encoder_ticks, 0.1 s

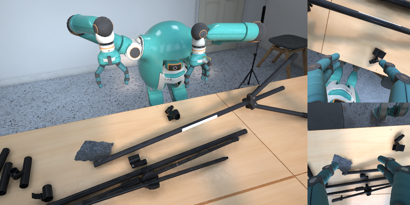R joints 32 126 15 102 -54 96 118, 421 -382 258, 0 0 -100, 0 100 0, 94, tips 0 -58 146, 12 53 147, -12 53 147. L joints 133 46 -70 104 -71 97 19, 430 3 193, 0 0 -100, 33 -95 0, 94, tips 0 58 146, 12 -53 147, -12 -53 147. Torso joints 328. Camera 1230 -389 697, -80 18 -58, 25 97 -6
2416,3484,2222,3211,1436,3137,3389,94,0,-58,146,12,53,147,-12,53,147,3562,2573,1253,3232,1240,3156,2261,94,0,58,146,12,-53,147,-12,-53,147,328

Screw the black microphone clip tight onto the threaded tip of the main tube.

2416,3484,2223,3211,1436,3137,3389,78,0,-51,146,12,42,147,-12,42,147,3577,2548,1232,3231,1238,3135,2440,79,0,52,146,12,-42,147,-12,-42,147,328
